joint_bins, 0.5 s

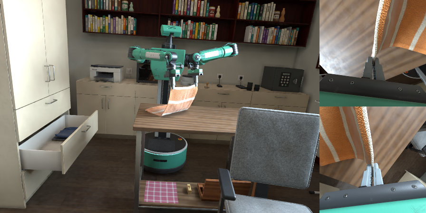R joints 97 5 -95 59 97 -79 -82, 731 56 665, 12 14 -98, 67 72 19, 5. L joints 116 46 -115 116 93 -81 24, 540 237 664, 13 13 -98, -67 -72 -19, 4. Torso joints 611. Base. Camera 2170 22 909, -97 -3 -26, -5 100 6

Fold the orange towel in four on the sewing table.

112 84 127 48 128 117 92 12 112 135 122 105 126 141 100 10 128 128 128 128
